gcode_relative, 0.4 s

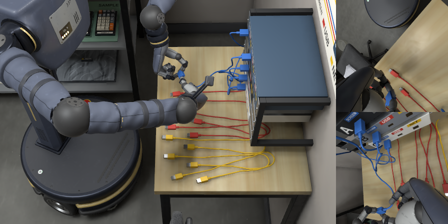R 504 31 128, -69 67 -28, 59 29 -75, 13, tips 15 27 125, 16 67 126, 6 43 74, -10 40 67, -22 40 59. L 465 81 90, 84 4 -55, 48 42 77, 8, tips 17 -31 107, 18 -62 108, 6 -45 63, -11 -43 56, -22 -41 51. Camera 886 -827 1394, -26 49 -84, 90 43 -3

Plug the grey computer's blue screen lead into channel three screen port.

T1 G91 G1 X-2.7 Y1.3 Z-10.6 A-0.5 B-1.6 C3.1 S13.1
T2 G91 G1 X5.1 Y-7.5 Z2.6 A2.0 B-1.2 C-1.9 S0.0
